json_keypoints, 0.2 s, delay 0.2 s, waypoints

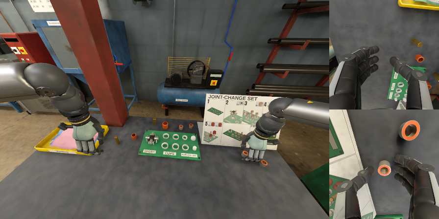R 511 -396 12, 0 0 -100, -100 0 0, 41, tips 0 -30 145, 23 29 147, 0 29 146, -23 29 146. L 388 317 155, 0 0 -100, 100 1 0, 23, tips 0 21 145, 23 -19 146, 0 -19 146, -23 -19 146. Base. Head 6 37. Camera 141 8 560, 79 8 -61, 10 -100 0
{"right": {"points": [511.2, -396.8, 132.5, 541.8, -396.4, 12.4, 480.5, -396.1, 12.5], "thumb": [0.0, -30.3, 144.8], "index": [23.0, 28.9, 146.7], "middle": [0.0, 28.7, 146.4], "ring": [-23.0, 29.1, 146.3]}, "left": {"points": [387.6, 316.8, 275.3, 409.2, 316.9, 155.4, 366.6, 316.5, 155.3], "thumb": [0.0, 21.1, 145.0], "index": [23.0, -19.1, 146.5], "middle": [0.0, -19.2, 146.0], "ring": [-23.0, -19.2, 146.3]}, "base": [0.0, 0.0, 0.000], "head": [0.098, 0.650]}

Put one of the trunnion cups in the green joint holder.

{"right": {"points": [511.5, -396.4, 132.1, 542.2, -395.9, 12.1, 480.8, -395.7, 12.1], "thumb": [0.0, -30.3, 144.5], "middle": [0.0, 28.0, 146.4], "ring": [-23.0, 29.7, 146.4]}, "left": {"points": [387.6, 317.2, 275.4, 409.5, 317.3, 155.5, 366.4, 316.9, 155.3], "thumb": [0.0, 21.4, 144.9], "index": [23.0, -18.4, 146.5], "middle": [0.0, -19.3, 146.0], "ring": [-23.0, -19.3, 146.3]}, "base": [0.0, 0.2, 0.000], "head": [0.096, 0.656]}
